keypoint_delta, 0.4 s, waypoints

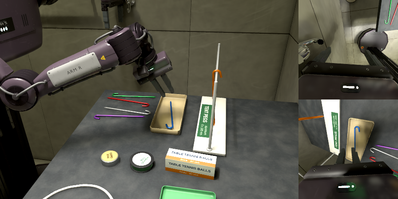R 44 393 767, 46 88 13, -89 46 2, 20. L -164 277 1223, 0 100 0, -40 0 -92, 110. Camera 508, -1 48 88, 100 3 0

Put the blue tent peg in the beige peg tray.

done
